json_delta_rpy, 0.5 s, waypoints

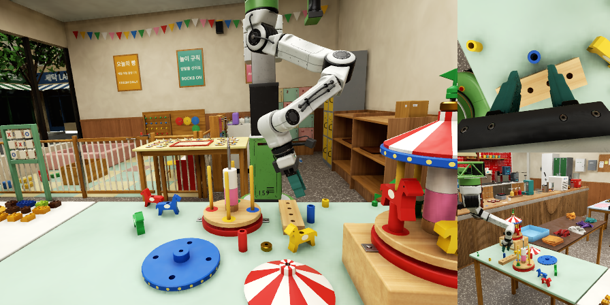R 722 109 104, 7 36 -93, 98 -19 0, 42. Base. Camera 1475 7 382, -97 -15 -20, -15 99 -5

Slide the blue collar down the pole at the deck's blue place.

{"arm": {"position": {"x": 7.3, "y": 25.5, "z": -15.7}, "rotation": {"roll": -0.1, "pitch": -0.3, "yaw": 6.1}}}
